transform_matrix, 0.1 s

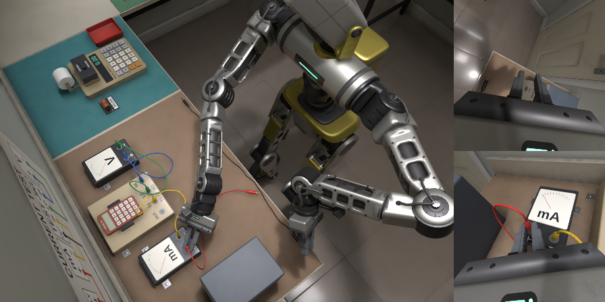R 636 136 74, 67 39 -63, 50 -87 0, 11. L 380 358 175, 29 58 -76, 87 16 46, 22. Base. Camera 703 400 1182, -28 -37 -89, -81 59 1
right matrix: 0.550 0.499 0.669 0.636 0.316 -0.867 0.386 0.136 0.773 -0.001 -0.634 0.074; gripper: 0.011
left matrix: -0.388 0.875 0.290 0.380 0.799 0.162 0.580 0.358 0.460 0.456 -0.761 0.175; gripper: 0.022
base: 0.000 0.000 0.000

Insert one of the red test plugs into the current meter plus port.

right matrix: 0.551 0.498 0.669 0.635 0.316 -0.867 0.385 0.136 0.772 -0.001 -0.635 0.067; gripper: 0.000
left matrix: -0.388 0.875 0.290 0.381 0.799 0.162 0.580 0.358 0.460 0.456 -0.762 0.175
